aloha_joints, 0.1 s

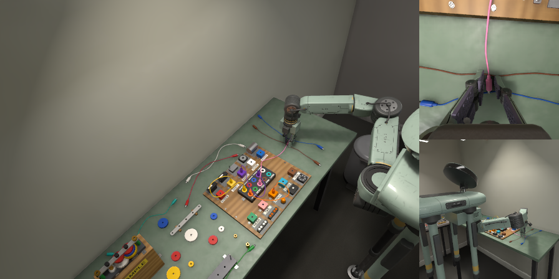R joints 76 105 -92 105 -75 84 115, 677 -189 22, 0 0 -100, 100 5 0, 21. Torso joints 583. Base. Camera 208 680 1129, 53 -42 -73, -72 -68 -14
[1.327, 1.840, -1.605, 1.835, -1.316, 1.467, 2.010, 0.17, 0.583, 0.000, 0.000, 0.000]

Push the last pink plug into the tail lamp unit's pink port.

[1.326, 1.840, -1.606, 1.835, -1.316, 1.467, 2.010, 0.08, 0.583, 0.000, 0.000, 0.000]
